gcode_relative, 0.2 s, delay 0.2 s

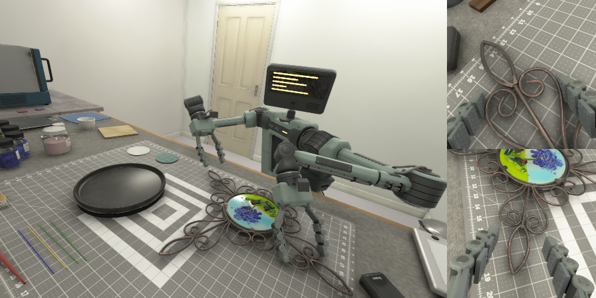R 509 137 75, -14 70 -70, 98 19 -1, 58. L 433 533 21, 13 70 -71, 98 -19 0, 90. Camera 777 756 403, -41 -83 -39, -91 40 11

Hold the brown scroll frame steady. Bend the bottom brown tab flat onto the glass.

T2 G91 G1 X0.0 Y0.0 Z0.0 A0.0 B0.0 C0.0 S79.9
